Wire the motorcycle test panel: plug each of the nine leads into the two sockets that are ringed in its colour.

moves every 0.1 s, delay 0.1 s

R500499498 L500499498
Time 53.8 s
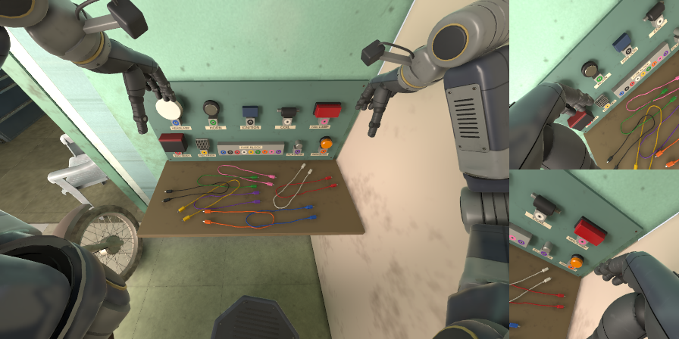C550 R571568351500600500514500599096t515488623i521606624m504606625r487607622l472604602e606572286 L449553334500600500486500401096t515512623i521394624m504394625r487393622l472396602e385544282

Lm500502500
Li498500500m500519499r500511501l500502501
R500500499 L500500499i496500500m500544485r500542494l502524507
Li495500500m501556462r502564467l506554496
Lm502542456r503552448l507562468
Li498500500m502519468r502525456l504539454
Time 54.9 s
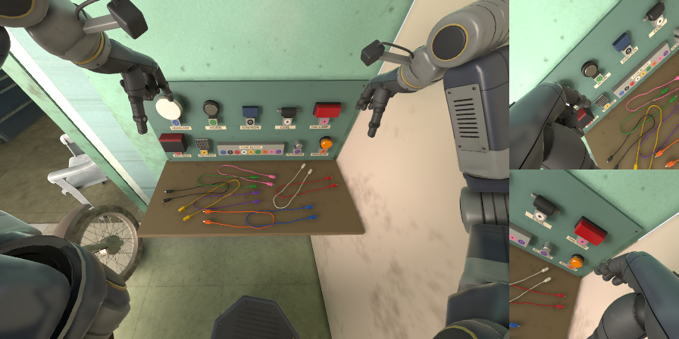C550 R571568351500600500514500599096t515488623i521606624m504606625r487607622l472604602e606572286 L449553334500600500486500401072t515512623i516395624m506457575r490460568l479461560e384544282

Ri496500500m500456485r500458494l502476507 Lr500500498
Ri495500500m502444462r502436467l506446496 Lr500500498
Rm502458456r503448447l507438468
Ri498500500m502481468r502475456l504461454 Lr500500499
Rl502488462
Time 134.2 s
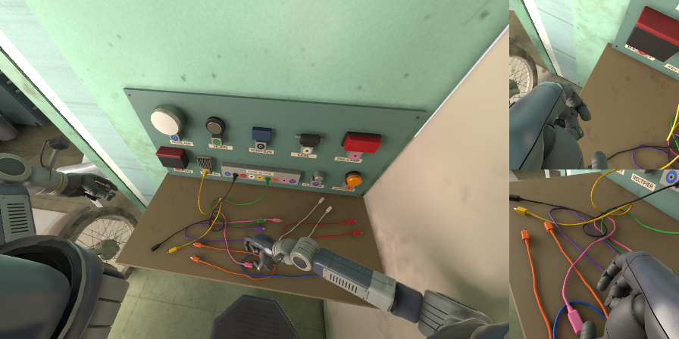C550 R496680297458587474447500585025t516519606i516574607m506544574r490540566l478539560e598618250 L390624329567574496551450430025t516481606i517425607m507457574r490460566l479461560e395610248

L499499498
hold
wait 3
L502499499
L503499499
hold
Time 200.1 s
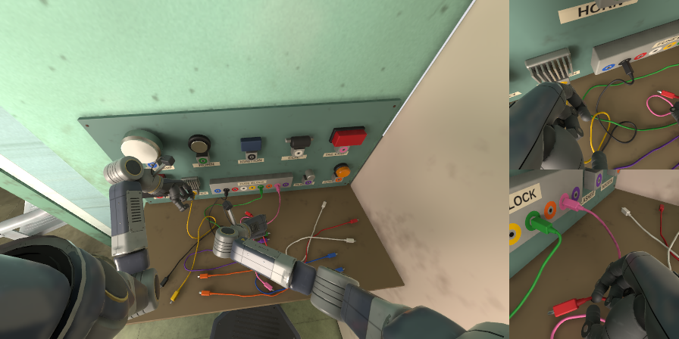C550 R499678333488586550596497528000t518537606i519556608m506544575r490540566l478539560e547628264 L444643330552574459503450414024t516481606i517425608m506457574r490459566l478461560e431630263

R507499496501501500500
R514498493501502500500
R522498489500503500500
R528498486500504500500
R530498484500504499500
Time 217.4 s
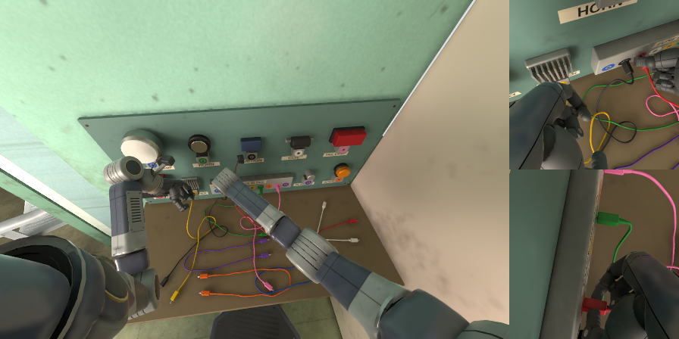C550 R478666358452574547582557492002t516534606i518557609m507546561r490544554l477542550e534614281 L444643330552574459503450414024t516481606i517425608m506457574r490459566l478461560e431630263

Rt500499500i500502500m500500501
Rt500498500i500504500
Rt500496500i500504500
Rt500493500i499509499m500499503r500499502l501499502
Rt500486501i498515498m500498507r500498505l501499503
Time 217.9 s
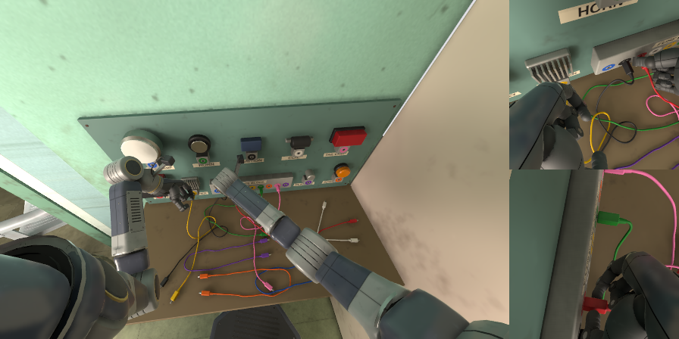C550 R478666358452574547582557492007t516531606i518562609m507545562r490544556l477542551e534614281 L444643330553574459503450414024t516481606i517425608m506457574r490459566l478461560e431630263

Rt500489501i498512498m500499508r500499504l501499503
Rt501493500m500499507r500498506l501498505
Rt501499499m500500505r500500504l500499503
R502499498m500500504l500500503
R502499496r500500502l500500502
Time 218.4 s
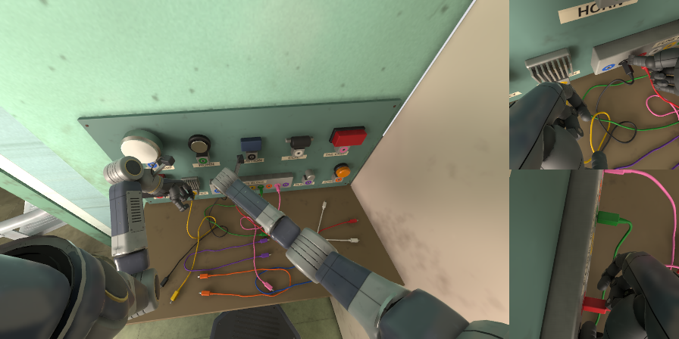C550 R478666358452574547582557492025t516519607i516575607m507543572r490541563l478540556e534614281 L444643330552574459503450414024t516481606i517425608m506457574r490459566l478461560e431630263

R504498492i500499500
R506496487
R510493483r500499501l501500501
R513488480r500499501
R517481483502500501500r500499501
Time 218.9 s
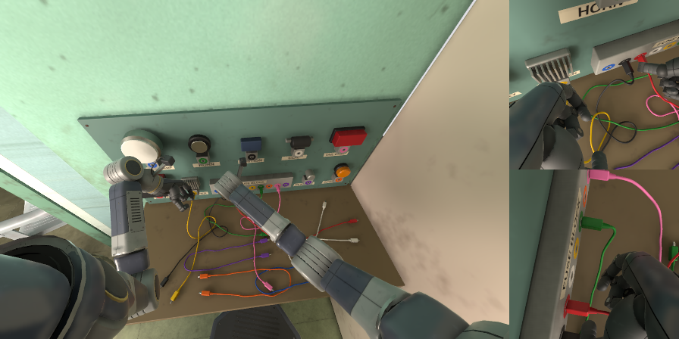C550 R481664352452574547582557492024t517520606i516574607m507544574r490541565l478540558e537618277 L444643330553574459503450414024t516481606i517425608m506457574r490459566l478461560e431630263

R520473489503501502500r500500501l500499501
R523466496504501503500e517506495
R525461503506501503500
R527459507507500503500
R528458508507500504500
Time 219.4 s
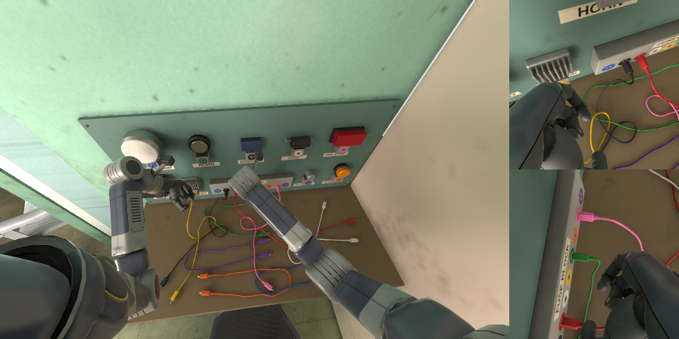C550 R493646350450568553579561496024t516520606i516574607m507544574r490540566l479539560e546623272 L444643330553574459503450414024t516481606i517425608m506457574r490459566l478461560e431630263

R529458507508501503500
R530459505508501503500
R532459504508501502500
R532460503508501502500
R533460503509501501500e513498504
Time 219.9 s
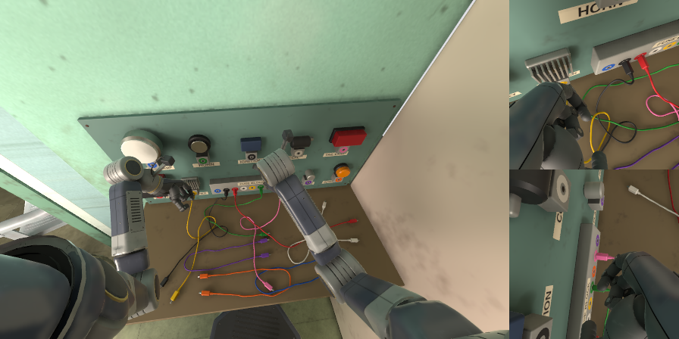C550 R509623354447557562576565505024t516520606i516574607m507544574r490540566l479539560e552624272 L444643330553574459503450414024t516481606i517425608m506457574r490459566l478461560e431630263

R534461502509501501500e514498504
R535462500510501501500e513498503
R536462499510501500500
R537464498510501499500
R538465498511501498500
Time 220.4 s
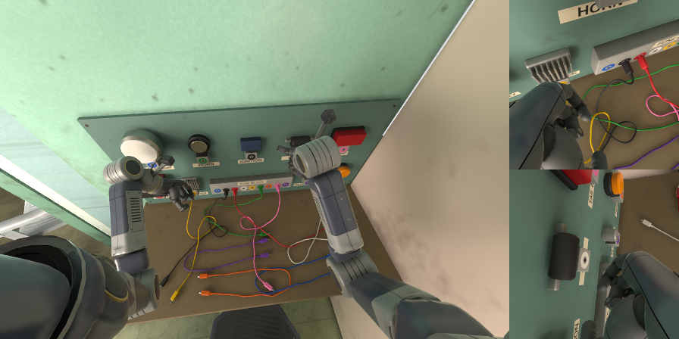C550 R528602355447545572575564515024t516520606i516574607m507544574r490540566l479539560e558623273 L444643330553574459503450414024t516481606i517425608m506457574r490459566l478461560e430630263

R539467496511501498500
R540468494511502497500
R541469493512502496500
R541471492513502495500
R542474488514502493500e515505486
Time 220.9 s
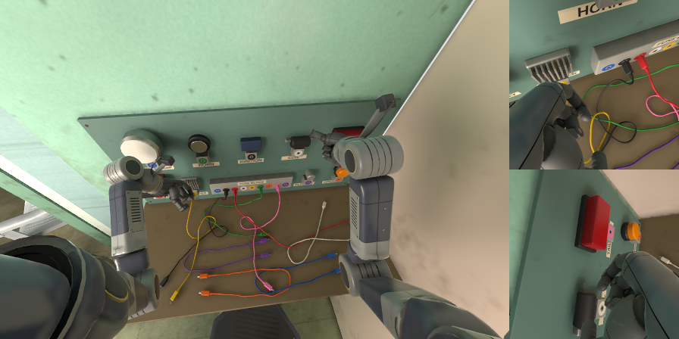C550 R549584354451531582579555526024t516520606i516574607m507544574r490540566l479539560e565622273 L444643330552574459503450414024t516481606i517425608m506457574r490459566l478461560e430630263

R543475485515503491500e513508480
R540478483515504490500e508510476
R535483483514504490500
R527488485511503492500
R517492488508502494500
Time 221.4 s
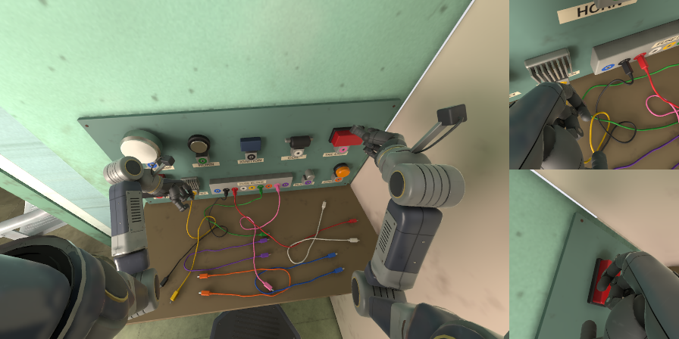C550 R570572346460516590588533533024t516520606i516574607m507544574r490540566l479539560e570627262 L444643330552574459503450414024t516481606i517425608m506457574r490459566l478461560e430630263

R509496493504502496500
R504499497
R501499499501500500500
hold
R500500498
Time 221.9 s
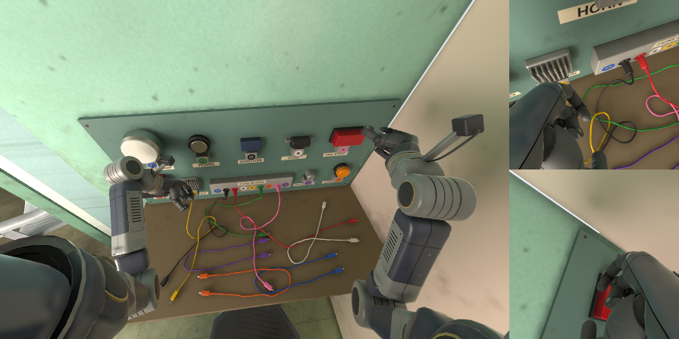C550 R574571344462513592590527533024t516520606i516574607m507544574r490540566l479539560e569629257 L444643330552574459503450414024t516481606i517425608m506457574r490459566l478461560e430630263

hold
B499496505
B495485518
B491470536
B488457551
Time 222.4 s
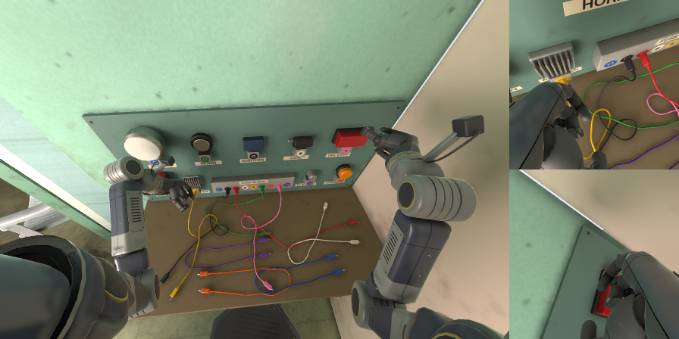C550 R575571344462513592590527533024t516520606i516574607m507544574r490540566l479539560e570629255 L445644330553574458503449414024t516481606i517425608m506457574r490459566l478461560e431630263

B486450558
B486449558
B488455552
B491467539
B495484521
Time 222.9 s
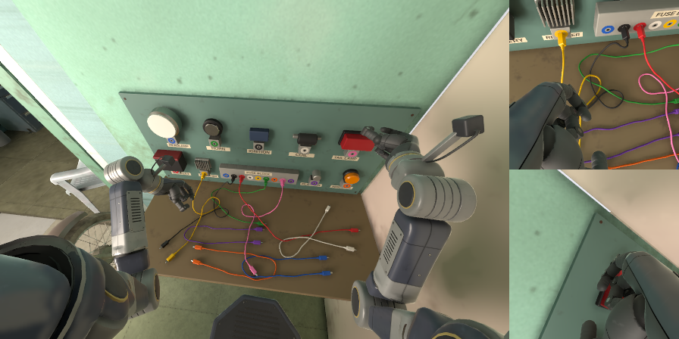C550 R574571345462512592590527533024t516520606i516574607m507544574r490540566l479539560e566629259 L443643331552575459503450413024t516481606i517425608m506457574r490459566l478461560e427631267

L494502503500500499500
hold
hold
hold
hold
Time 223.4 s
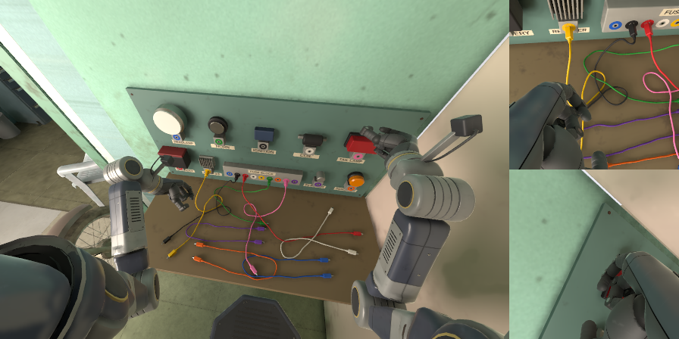C550 R574571344462513592590527533024t516520606i516574607m507544574r490540566l479539560e571629256 L444644330553574459503450414024t516481606i517425608m506457574r490459566l478461560e432630262

hold
hold
hold
hold
L500500499
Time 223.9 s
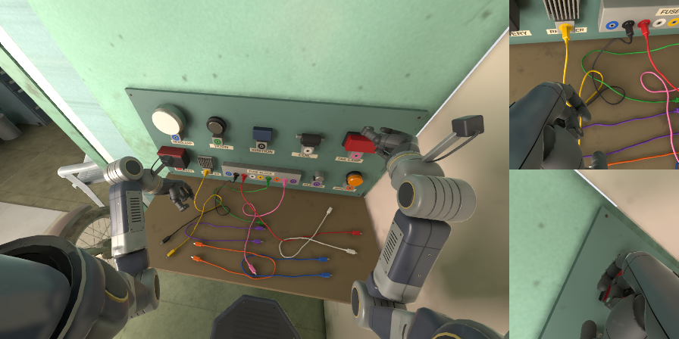C550 R574571344462513592590527533024t516520606i516574607m507544574r490540566l479539560e569629257 L444643331553574459503450413024t516481606i517425608m506457574r490459566l478461560e430630263

L506499500500499501500
L514499503499499502500
L525499506499498504500
L534500509499497506500
L543500510500497507500
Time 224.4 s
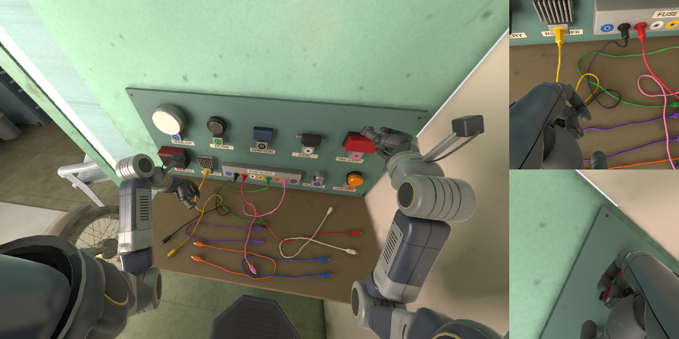C550 R574571344462513592590527533024t516520606i516574607m507544574r490540566l479539560e569629257 L452643333550576459507449414024t516481606i517425608m506457574r490459566l478461560e431630264

L549501510500497507500
L552502509502497507500
L552503507504498507500
L553505504505499506500
L553506501506500505500e508497512
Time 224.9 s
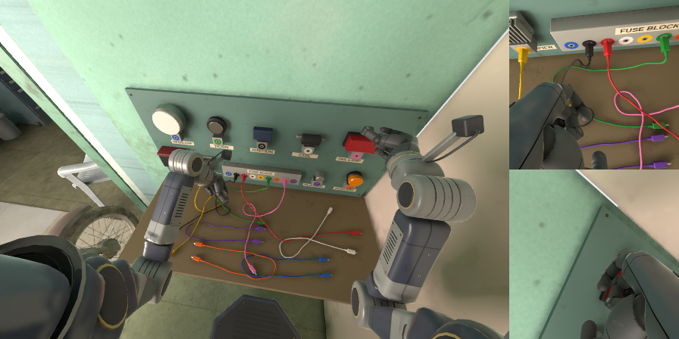C550 R574571344462513592590527533024t516520606i516574607m507544574r490540566l479539560e569629257 L478645338541583464518453413024t516481606i517425608m506457574r490459566l478461560e435630270

L552507499507501504500e508497512
L551508499507501503500e510498512
L551510497508501501500e512498511
L551511495508502501500e513498509
L550511494508503500500e514497509
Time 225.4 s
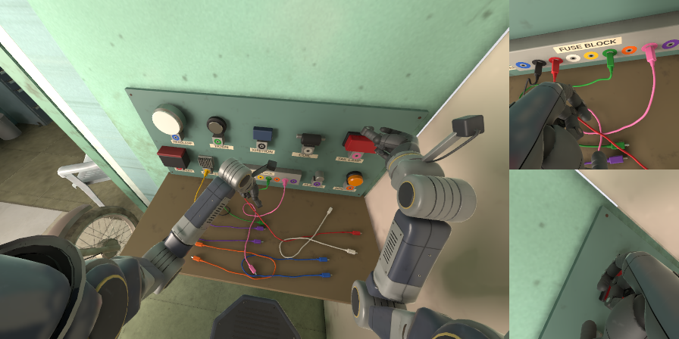C550 R574571344462513592590527533024t516520606i516574607m507544574r490540566l479539560e569629257 L506650339535590474518466408024t516481606i517425608m506457574r490459566l478461560e440628277

L550511492509504499500e515497509
L549512490509505498500
L549512488508505497500
L548513487508506497500
L547514485508506496500
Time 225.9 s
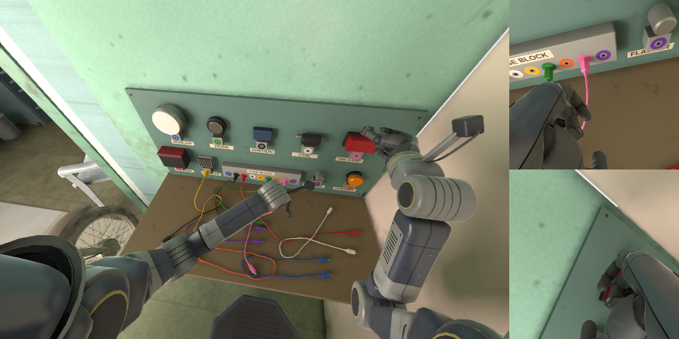C550 R574571344462513592590527533024t516520606i516574607m507544574r490540566l479539560e569629257 L534657334535592485510480402024t516481606i517425608m506457574r490459566l478461560e449627282

L546514483507507495500
L545514481506507495500e518495507
L544514479506507495500e518494507
L543514476506508494500
L541514474506509494500
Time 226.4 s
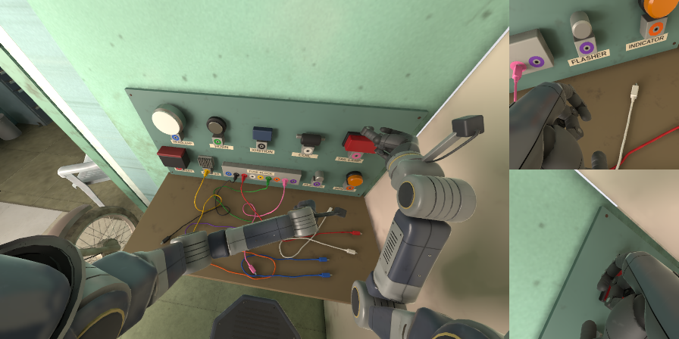C550 R574571344462513592590527533024t516520606i516574607m507544574r490540566l479539560e569629257 L559665325541591491495492400024t516481606i517425608m506457574r490459566l478461560e459624285

L539515472505509494500
L537517471504509494500
L534518472503509494500
L528519477502507495500
L521520483502505497500
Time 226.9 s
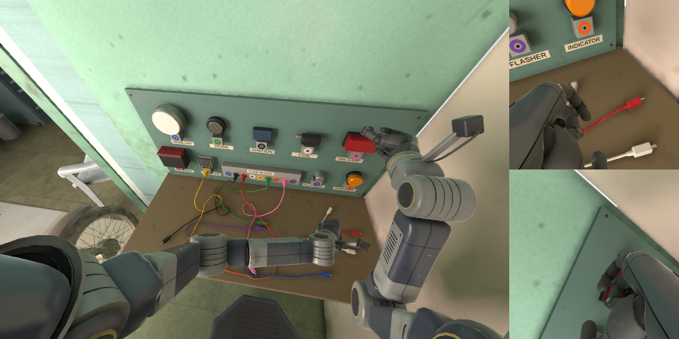C550 R574571344462513592590527533024t516520606i516574607m507544574r490540566l479539560e568629257 L581675310549587490478501403024t516481606i517425608m506457574r490459566l478461560e470623284

L513516490
L506511495500501499500
L502506498
hold
hold
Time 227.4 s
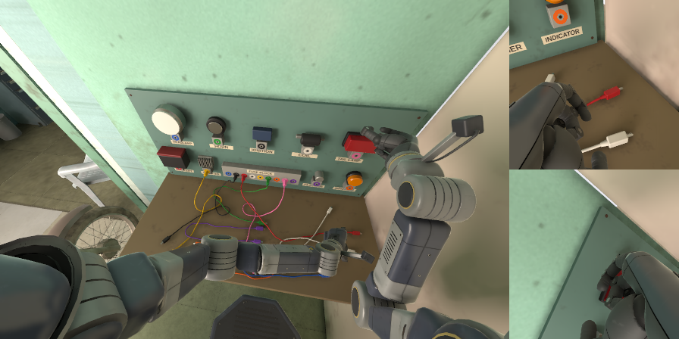C550 R574571344462513592590527533024t516520606i516574607m507544574r490540566l479539560e568629257 L586682306550586489474503403024t516481606i517425608m506457574r490459566l478461560e477621282

hold
hold
hold
R498499498 L498499499
R497499498
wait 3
L503503499t500497500i500504500
